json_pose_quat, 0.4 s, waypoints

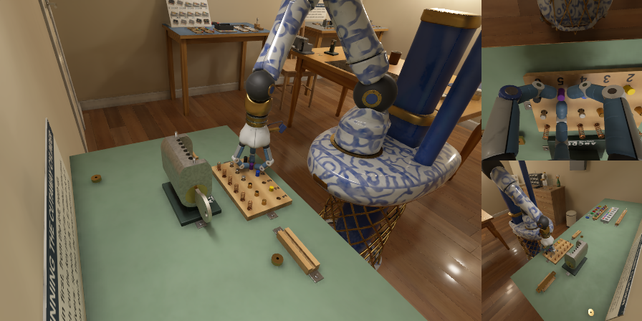R 378 -103 26, -1 0 -100, 55 84 -1, 18, tips 0 -17 133, 15 9 133, -15 8 133. Base. Camera 767 443 514, -44 -69 -58, -87 49 7
{"arm": {"position": [0.378, -0.103, 0.026], "rotation": [0.005, -0.286, -0.958, 0.002], "gripper": 0.018, "thumb": [0.000, -0.017, 0.133], "index": [0.015, 0.009, 0.133], "middle": [-0.015, 0.008, 0.133]}, "base": [0.000, 0.000, 0.000]}

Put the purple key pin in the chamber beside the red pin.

{"arm": {"position": [0.379, -0.103, 0.022], "rotation": [0.004, -0.287, -0.958, 0.003], "index": [0.014, 0.009, 0.133], "middle": [-0.015, 0.008, 0.132]}}
